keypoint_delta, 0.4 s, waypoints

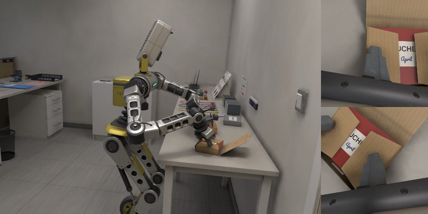R 277 487 1301, 46 80 37, 50 11 -86, 0. L 316 488 1420, 57 76 -32, -53 4 -85, 0. Base. Camera 1337, 1 23 97, 100 -5 0

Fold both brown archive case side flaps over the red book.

R513503510483504508492500514 L470507499493490461536485528 B500500500
